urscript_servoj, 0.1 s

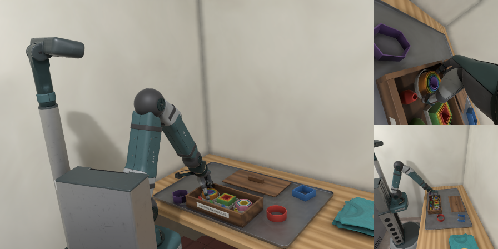R joints 8 13 134 -6 -23, 512 -62 46, 4 -24 -97, 98 18 0, 48, tips 15 4 124, 15 90 125, 7 43 68. Torso joints 542. Camera -779 -575 780, 87 40 -29, 39 -92 -8
servoj([0.1378, 0.2233, 2.3389, -0.1072, -0.3983])
rq_move(128)
set_thumb([0.015, 0.004, 0.124])
set_index([0.015, 0.090, 0.125])
set_middle([0.007, 0.043, 0.068])
set_torso([0.542])

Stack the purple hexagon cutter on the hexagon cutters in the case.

rq_move(127)
set_thumb([0.015, 0.003, 0.124])
set_middle([0.007, 0.043, 0.073])
